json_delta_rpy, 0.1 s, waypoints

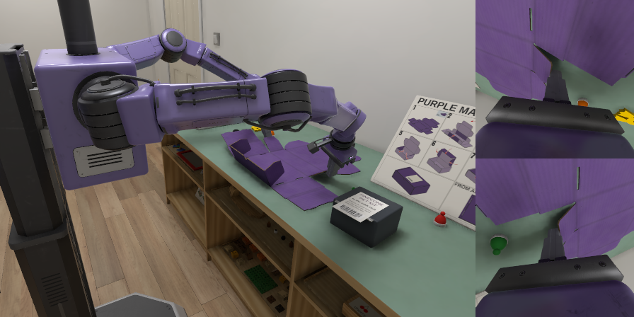R 681 -183 842, 21 30 -93, 0 95 30, 0. L 680 175 842, 21 -30 -93, 0 95 -30, 0. Base. Camera 9 -788 1274, 44 80 -42, 88 -48 1

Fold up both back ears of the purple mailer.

{"right": {"position": {"x": -0.2, "y": 24.7, "z": 12.8}, "rotation": {"roll": -1.0, "pitch": -0.2, "yaw": 0.1}}, "left": {"position": {"x": -0.4, "y": -25.0, "z": 12.8}, "rotation": {"roll": 0.6, "pitch": 0.3, "yaw": -0.2}}}
